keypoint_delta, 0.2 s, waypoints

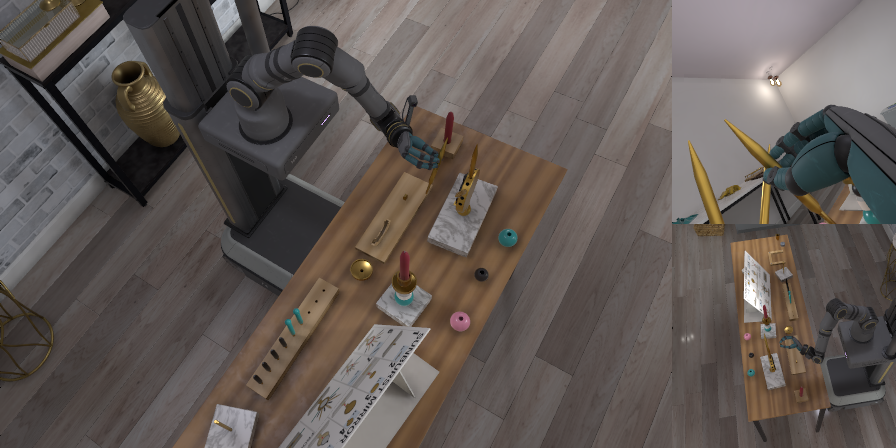R 121 1094 736, 84 2 -54, -47 -45 -76, 9, tips 12 29 105, 18 50 105, 3 49 105. Base. Camera 2103, -9 88 47, 99 10 0

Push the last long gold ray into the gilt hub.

R543489537500493501510499515t500503500i500499500m500498499 B500500500
